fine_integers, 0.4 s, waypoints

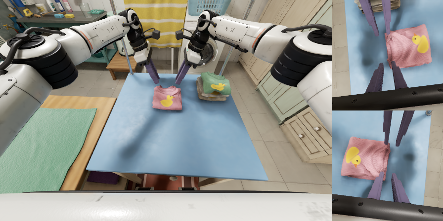R 632 -63 866, 1 33 -95, 100 -4 0, 24. L 636 51 866, -1 -33 -95, -100 4 0, 24. Base. Head 0 52. Camera 145 0 1227, 61 0 -79, 0 -100 0
63220,-6313,86552,-20830,-20046,-3500,2417,63565,5071,86624,19932,-20832,3353,2376,0,0,0,12,9092

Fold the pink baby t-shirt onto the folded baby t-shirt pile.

56097,-6168,89133,-21144,-20361,-4313,3420,56788,5288,89258,20231,-21168,4252,3413,3,-3,-3,11,9088
